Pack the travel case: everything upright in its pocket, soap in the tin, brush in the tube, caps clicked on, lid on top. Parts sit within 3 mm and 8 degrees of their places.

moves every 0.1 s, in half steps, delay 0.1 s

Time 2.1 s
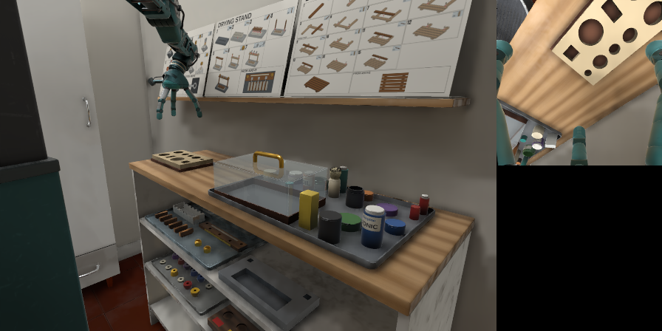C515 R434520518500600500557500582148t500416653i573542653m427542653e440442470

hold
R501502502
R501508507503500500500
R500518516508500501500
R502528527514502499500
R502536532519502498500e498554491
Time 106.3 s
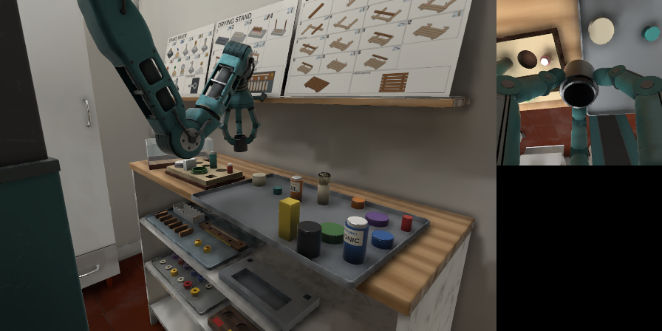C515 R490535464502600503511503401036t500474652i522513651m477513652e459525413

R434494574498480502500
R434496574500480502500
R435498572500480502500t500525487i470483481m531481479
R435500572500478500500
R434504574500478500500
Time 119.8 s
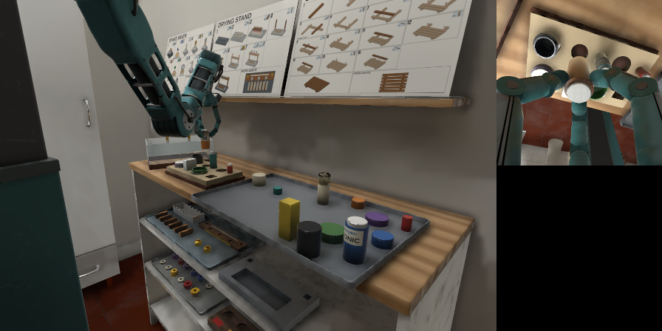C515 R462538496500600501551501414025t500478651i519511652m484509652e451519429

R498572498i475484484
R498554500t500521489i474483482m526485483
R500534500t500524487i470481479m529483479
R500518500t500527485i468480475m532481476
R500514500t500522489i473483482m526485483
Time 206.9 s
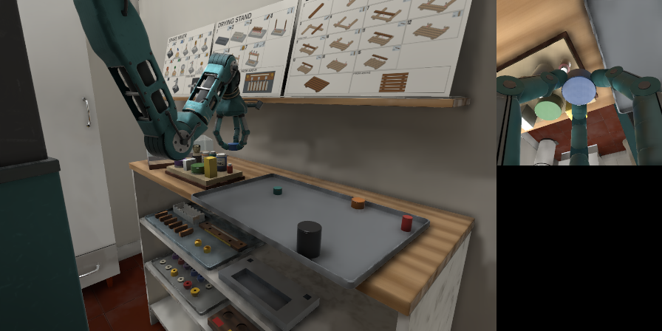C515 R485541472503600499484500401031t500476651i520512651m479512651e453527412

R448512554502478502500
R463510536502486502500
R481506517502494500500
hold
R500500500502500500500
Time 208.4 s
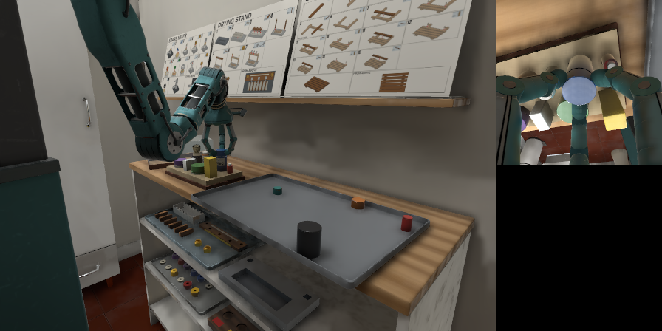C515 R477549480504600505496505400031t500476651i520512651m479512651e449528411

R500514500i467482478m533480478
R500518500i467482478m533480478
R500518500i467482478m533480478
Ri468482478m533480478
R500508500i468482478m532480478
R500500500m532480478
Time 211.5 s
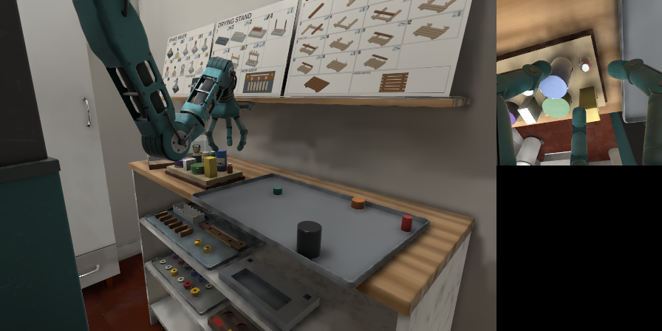C515 R487542471503600506496506400070t500457652i538522652m463522653e454527410

R567520433496498501500
R564524436
R564530436496498501500
R566538435
R568544435496498501500
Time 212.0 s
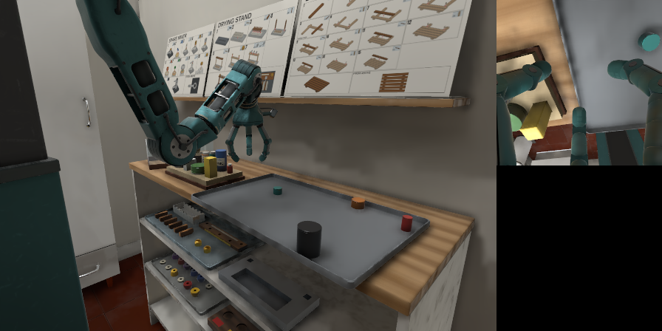C515 R504549454501600503498503400070t500457652i538522652m463522653e459528402

R566546437
R563546442498500502500
R556544449498500502500
R543536463
R529526475498498500500
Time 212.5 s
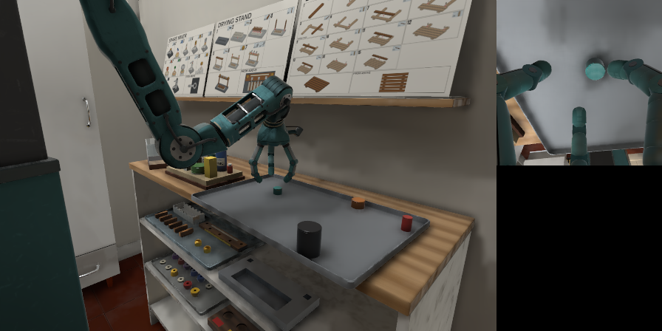C515 R519560440500600501499501400070t500457652i538522652m463522653e463527397

R515514486
R505504495
hold
hold
hold
R498508500t500503500i498499500m503499500
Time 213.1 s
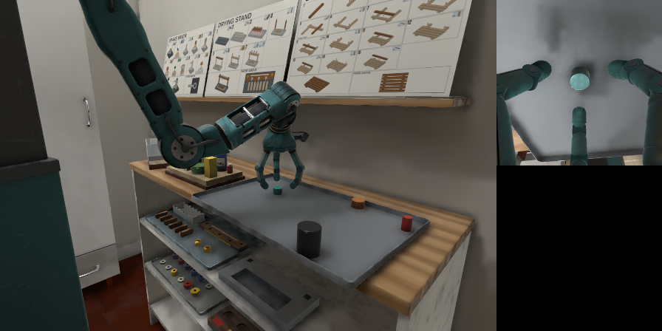C515 R521562438500600500500500400070t500457652i538522652m463522653e464527396

R496516497498502500500t500508500i493496500m507496500
R496520497t500512500i490494500m510494500
R498516500t500512500i490494500m511494500
R500514500t500512500i490494500m511494500
R500510500t500512500i490494500m511494500
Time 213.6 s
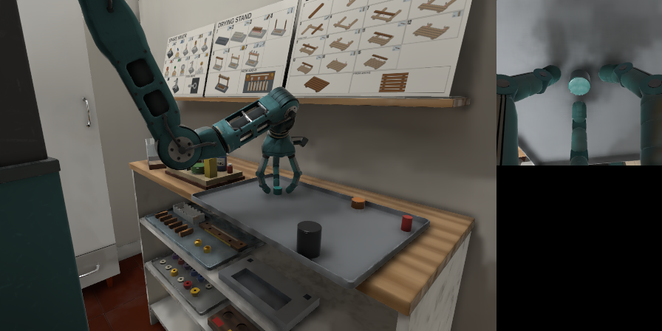C515 R521566437500600500499500400043t500471652i527515652m474515653e462528396

R500506500t500512500i490494500m511494500
Rt500505500i490494500m505497500
Rt500505500i496498500m505497500
Rt500505498i495497498m506496497
Rt500515493i484491490m519489489
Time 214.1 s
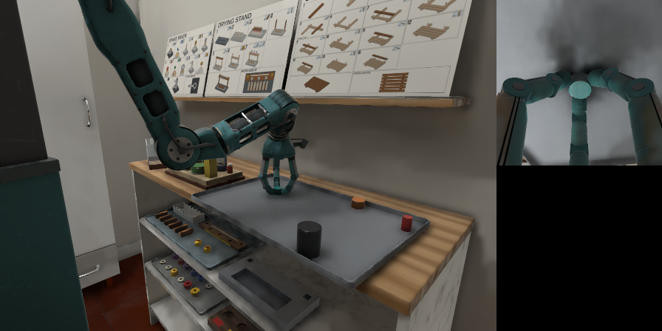C515 R521567437500600500499500400023t500482653i518510653m483510653e462528396

R498498502t500522487i473485481m528484480
R491486506500498500500t500517491i479488487m521488487
R481468517500494500500t500514493i482490490m518489490
R464450530500490500500t500515492i481489488m519489488
R450438540500486500500t500516492i480488488m520488488
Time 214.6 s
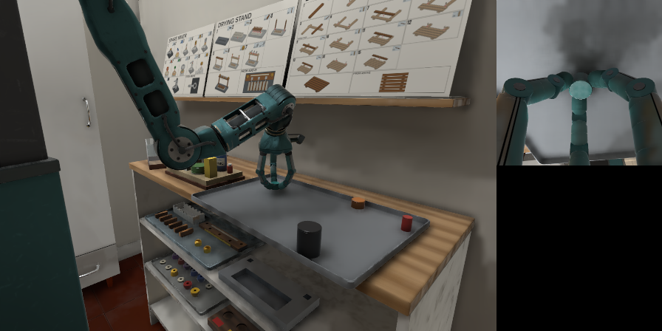C515 R517561441500600500503500400020t500483652i517510652m485509652e462528397

R438436550500482500500
R433440557500480500500t500519490i477486485m523486485
R430446563500480502500t500521489i474485483m526485483
R429452567500480502500t500523487i472483480m528483480
R432460565502480502500
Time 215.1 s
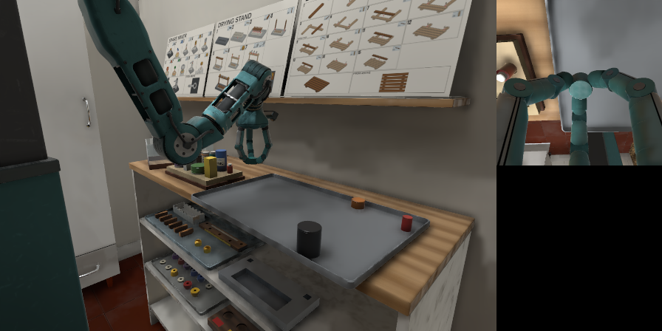C515 R499546456501600499520499402019t500483652i517510652m485509652e461527405

R434466563502480500500t500521488i475485483m525485483
R436470566502480500500t500523487i472484481m527484481
R435476568500480502500t500517491i478487487m521488487
R437484570500480502500t500516492i480488488m519489488
R436492572500480502500i480488488
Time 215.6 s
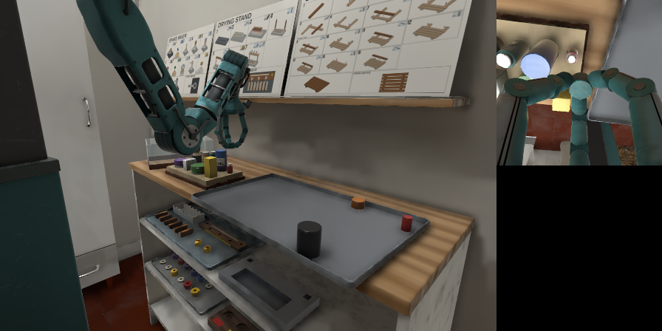C515 R482539473500600500537499407020t500483652i517510652m485509652e458524416

R439502570502480500500i480488488
R443510567502482500500t500517491i479487487m521487487
R456516553500484500500t500520489i476485484m524486484
R471514538500488502500t500518491i479487487m521487487
R487510518t500516492i480487488m519488489
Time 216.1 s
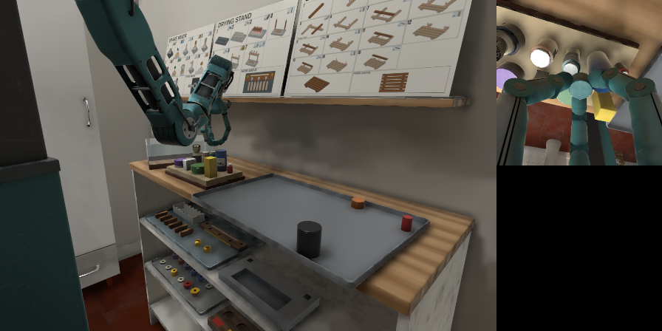C515 R470542488500600499551499414020t500483652i517510652m485509652e454521425

Ri480487488
Ri480487488
Ri480487488m520488488
R498502500
R498518500502500498500i481488488m519488488
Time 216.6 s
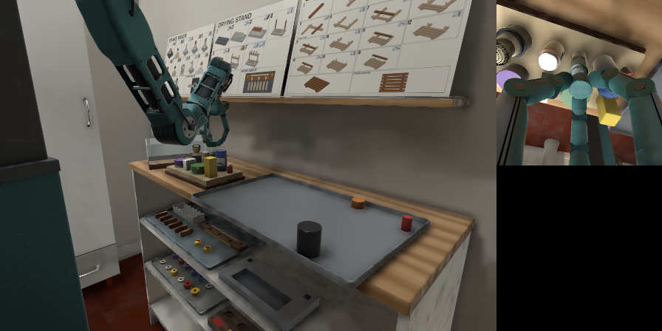C515 R469542489500600499551500414020t500483652i517510652m485509652e454521425

R498532500
R498530500i481487488
R498520500
R500514500
R500514500i480487488m519488488
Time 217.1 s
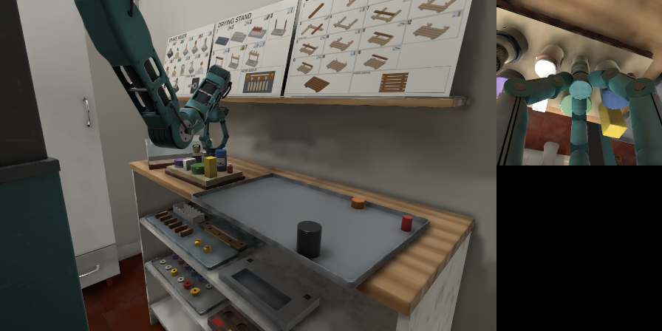C515 R469548489500600500551500414020t500483652i517510652m485509652e452523422

R500514500t500517491i479486487m521487487
R500518500500500500500t500520489i476485484m523486485
R500518500t500522487i473483481m526484482
R502514500t500523487i472482480m528483481
R502506500t500524486i471482479m528483480
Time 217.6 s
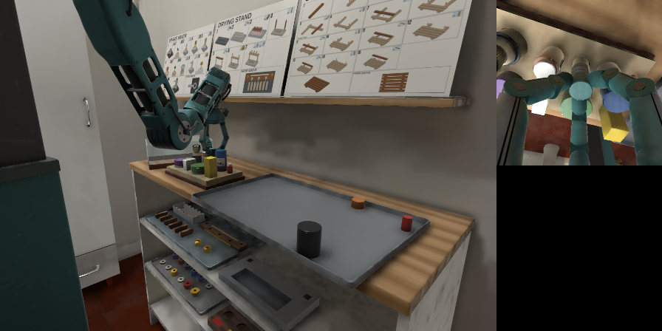C515 R469549489501600502551501414019t500483651i517510651m485509651e452523421

R500500500t500525485i470481478m529483479
R500494500i470481478m529483479
R500492500i470481478
R502492500t500522487i473483481m526484482
Rt500517491i479486487m520487488
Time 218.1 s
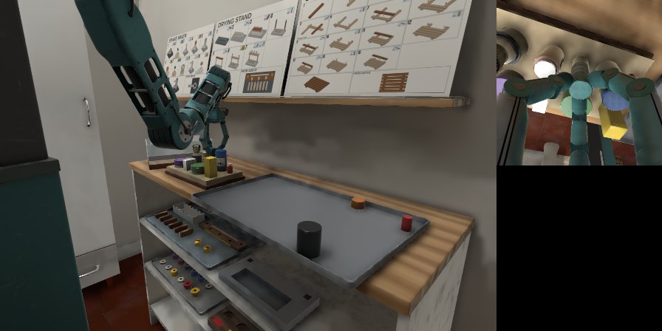C515 R469548489500600501551500414019t500483651i517510651m485509651e453523422

Ri479486487
Ri479486486m521487487
Ri479486486m521487487
Rt500511495i487491493m513492493
R498502500t500502499i497498499m502499499
R498504500t500499500i501500500m499500500
R500504500t500499500i501501500m499501500
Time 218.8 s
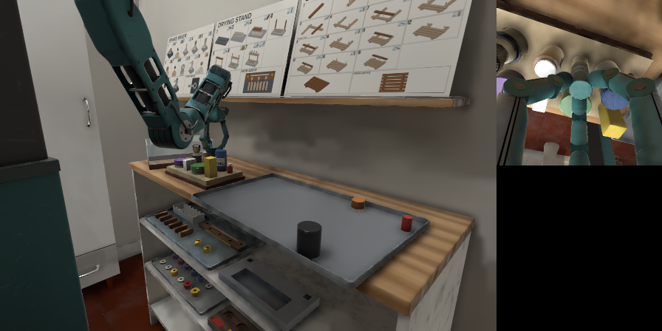C515 R469548489500600501551500414022t500482652i518510652m484509652e452523422

Rt500498500i501501500m499501500
Rt500498500i502501500m498501500
Rt500492500i506504500m493504500
Rt500492500m493504500
Ri504502500
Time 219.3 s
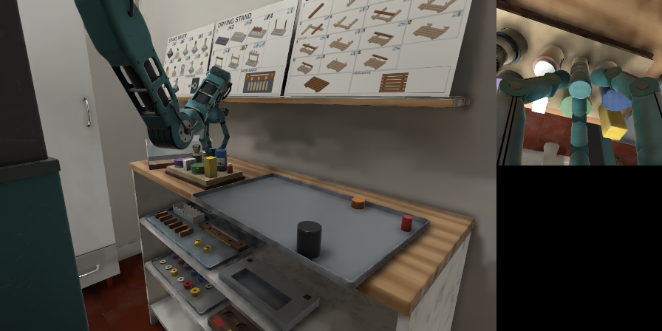C515 R469548489500600501551500414033t500476652i522513652m479512652e453523422

Rt500497500
R500498500
R500494500
R500486500
R500480498
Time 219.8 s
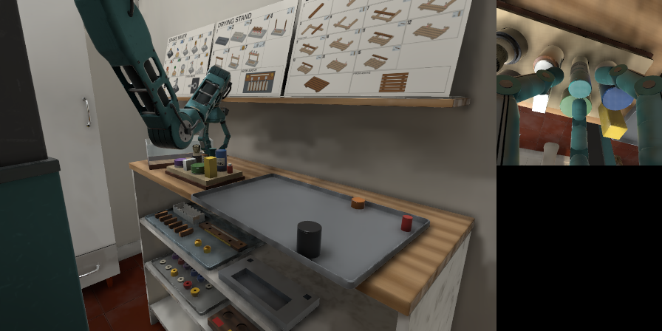C515 R469547489500600501551500414041t500471652i525514652m475514652e453522422

R503474494500502500500
R513470484502510500500
R526464470502518500500
R539460454502526500500
R551460442502530500500
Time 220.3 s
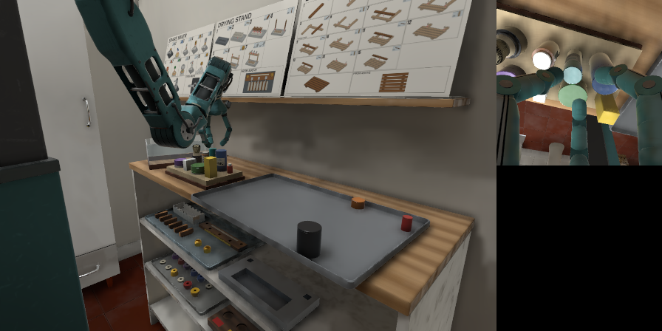C515 R472539485500600502543502410041t500471652i525514652m475514652e455522421

R559472433502532500500
R561484430500532500500
R564494428500532500500
R565502428500532500500
R565508428498532500500
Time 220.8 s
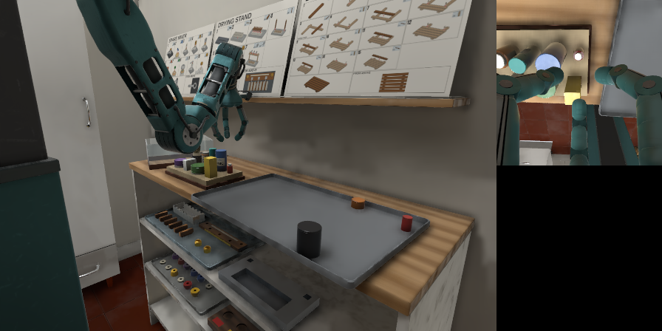C515 R488534467501600504516504401041t500471652i525514652m475514652e460525412

R565512428498530500500
R567514431498530500500
R567514431500530500500
R567516433498530500500
R569518431498530500500
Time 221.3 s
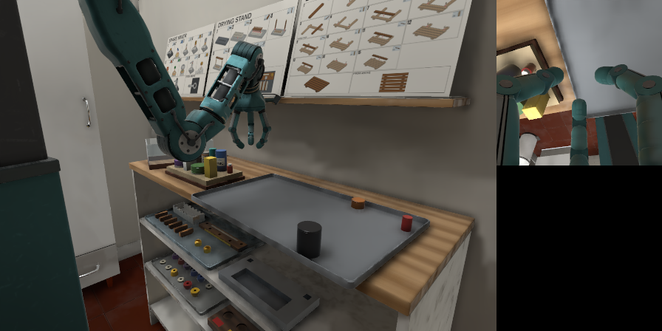C515 R505537449501600504489504401041t500471652i525514652m475514652e463526402

R573518432498532500500
R576520428500532500500
R580520427500534500500
R582522425498534500500
R582522427498534500500
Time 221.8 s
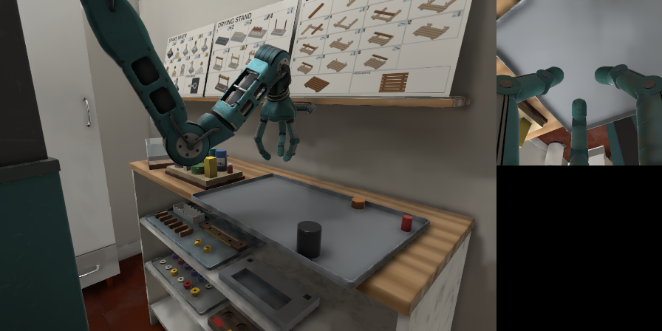C515 R525542430501600503460503408041t500471652i525514652m475514652e469526395

R584522428498534500500
R584522428498534500500
R584524428498534500500
R584524428498534500500
R584522429498534500500
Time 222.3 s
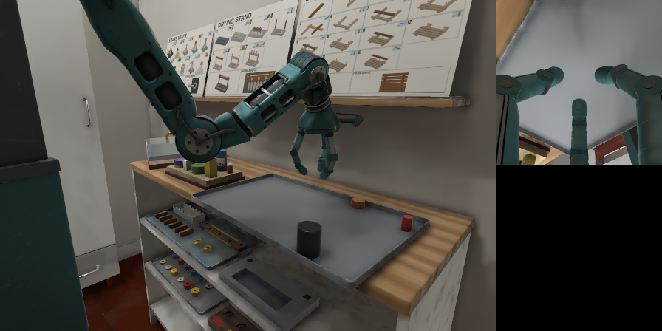C515 R546549411500600501434501425041t500471652i525514652m475514652e478521389

R584522429498536500500
R586524430498536500500
R586524430498536498500
R583522431498534498500
R581522435498532498500
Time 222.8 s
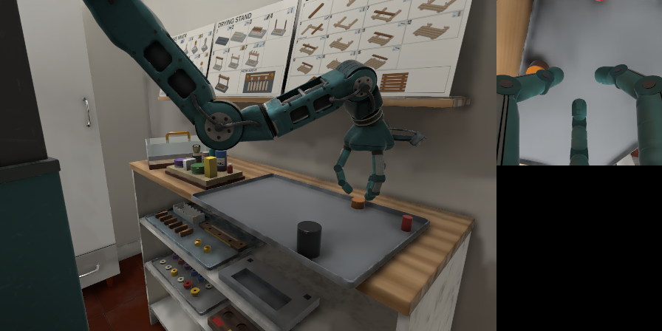C515 R568555392499600500414499449041t500471652i525514652m475514652e491512383

R571520445498528498500
R552516460498520498500
R530508477500512498500
R514502490500506498500
hold
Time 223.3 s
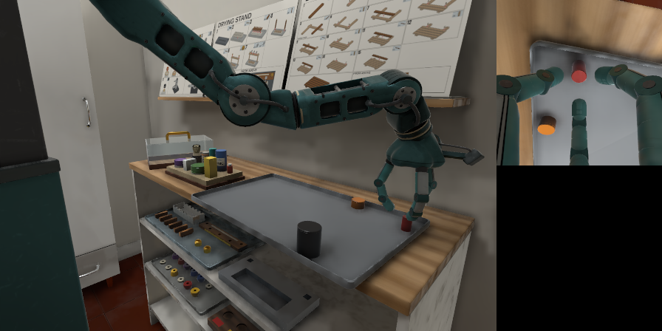C515 R582559381499600500406499466041t500471652i525514652m475514652e500503380

hold
hold
R500512502498500500500t500504500i497498500m504498500
R500520502i496498500
R500524502t500504500m504498500
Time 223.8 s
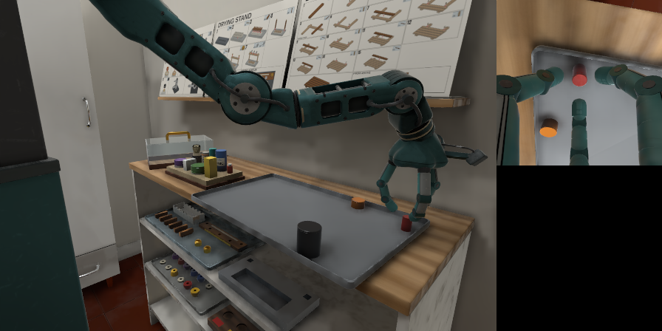C515 R582561381500600500406499467038t500473652i524514652m477513652e500503380

R502520502t500504500i496498500m504498500
R500516502t500504500i496498500m504498500
R500510500t500504500i496498500m504498500
R500506500t500504500i496498500m504497500
Rt500504500i496498500m504497500
